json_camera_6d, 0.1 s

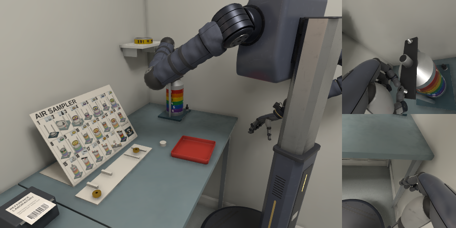R 480 112 1210, -25 96 11, -59 -24 77, 96, tips 15 -12 123, 21 106 124, 4 106 125, -13 107 122, -28 104 102. L -12 -205 1276, 0 92 39, 9 39 -92, 3, tips 18 -33 107, 19 -58 108, 7 -44 67, -10 -41 60, -22 -40 54. Camera 572, -1 -92 -40
{"right": {"position": [0.480, 0.112, 1.210], "rotation": [-0.771, -0.126, -0.624, -0.587, -0.240, 0.773], "gripper": 0.096, "thumb": [0.015, -0.012, 0.123], "index": [0.021, 0.106, 0.124], "middle": [0.004, 0.106, 0.125], "ring": [-0.013, 0.107, 0.122], "little": [-0.028, 0.104, 0.102]}, "left": {"position": [-0.012, -0.205, 1.276], "rotation": [0.996, -0.038, 0.079, 0.088, 0.389, -0.917], "gripper": 0.003, "thumb": [0.018, -0.033, 0.107], "index": [0.019, -0.058, 0.108], "middle": [0.007, -0.044, 0.067], "ring": [-0.010, -0.041, 0.060], "little": [-0.022, -0.040, 0.054]}}

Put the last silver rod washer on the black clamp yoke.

{"right": {"position": [0.480, 0.112, 1.210], "rotation": [-0.771, -0.126, -0.624, -0.587, -0.240, 0.773], "gripper": 0.096, "thumb": [0.015, -0.012, 0.123], "index": [0.021, 0.106, 0.124], "middle": [0.004, 0.106, 0.125], "ring": [-0.013, 0.107, 0.122], "little": [-0.028, 0.104, 0.102]}, "left": {"position": [-0.012, -0.201, 1.278], "rotation": [0.996, -0.037, 0.079, 0.087, 0.389, -0.917], "gripper": 0.000, "thumb": [0.018, -0.035, 0.106], "index": [0.019, -0.053, 0.106], "middle": [0.007, -0.044, 0.067], "ring": [-0.010, -0.041, 0.060], "little": [-0.021, -0.040, 0.054]}}
